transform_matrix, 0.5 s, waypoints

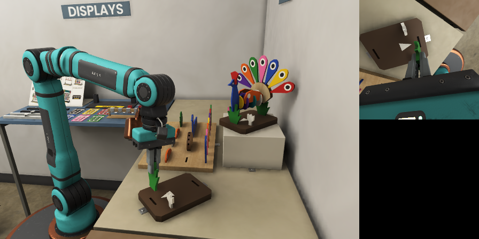R 399 -441 974, -10 -7 -99, -95 -30 12, 5. Camera 332 -1068 1351, 22 91 -35, 97 -24 -4
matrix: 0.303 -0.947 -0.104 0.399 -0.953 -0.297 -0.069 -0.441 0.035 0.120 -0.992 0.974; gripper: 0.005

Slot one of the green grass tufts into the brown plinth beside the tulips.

matrix: 0.314 -0.943 -0.108 0.391 -0.948 -0.308 -0.076 -0.448 0.039 0.126 -0.991 0.940; gripper: 0.000
